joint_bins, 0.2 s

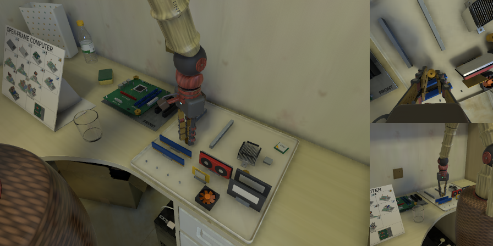R joints 30 28 41 87 0 24 14, 495 -268 837, -1 1 -100, -70 -71 0, 22. Torso joints 313. Base. Camera -2 -407 1379, 70 21 -68, 29 -96 0

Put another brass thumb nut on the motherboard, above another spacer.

114 123 128 132 128 129 85 36 128 128 128 128
